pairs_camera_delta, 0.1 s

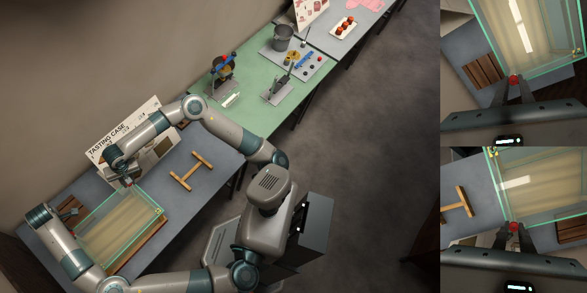R -398 159 1323, -6 48 87, -90 36 -26, 26. L -594 351 1201, -6 48 87, 56 74 -37, 26. Base. Camera 1437, 6 -48 -87

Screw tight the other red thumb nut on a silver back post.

R: position x=+0 y=+0 z=+0 rotation rx=-1.3 ry=+10.9 rz=+19.6 grip=-26 | L: position x=+0 y=+0 z=+0 rotation rx=-1.3 ry=+10.9 rz=+19.6 grip=-26 | base forward=+0 left=+0 turn_left=+0.0
